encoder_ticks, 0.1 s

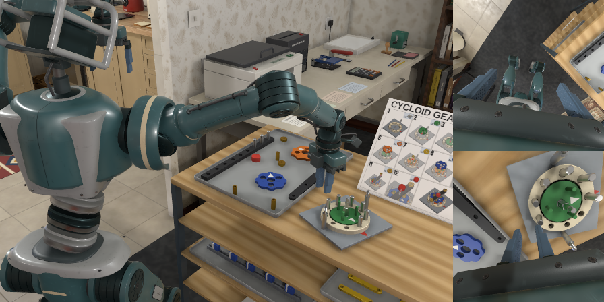R joints 21 120 -59 93 -60 59 26, 235 -635 88, 0 0 -100, -78 -62 0, 25. L joints 137 19 -96 93 -45 97 -106, 351 27 372, 0 0 -100, 0 -100 0, 110. Torso joints 357. Base. Camera -868 -571 780, 86 17 -47, 19 -98 -1
2292,3408,1382,3111,1368,2715,2343,25,3603,2259,950,3102,1531,3151,846,110,357,0,0,2048

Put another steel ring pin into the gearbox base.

2271,3383,1481,3173,1303,2746,2320,28,3603,2259,950,3103,1531,3150,846,110,358,0,0,2048
